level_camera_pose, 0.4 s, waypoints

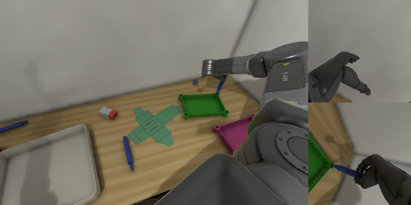R 390 534 668, 78 62 0, -5 6 100, 16, tips 15 30 124, 21 61 125, 4 62 125, -13 59 122, -28 58 109. L -511 127 311, 72 -1 69, 69 5 -72, 96, tips 15 12 123, 21 -106 124, 4 -106 125, -13 -107 122, -28 -104 102. Base. Head -36 48. Camera 696, 0 74 67, 100 0 0
R598633417578562500495506600016t500500500i500500500m500500500r500500500l500500500 L372532328572499569569505428096t500500500i500500500m500500500r500500500l500500500 B500500500 E500500

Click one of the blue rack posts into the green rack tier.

R598634417578563500495506600001t499511497i500496499m500493497r501498499
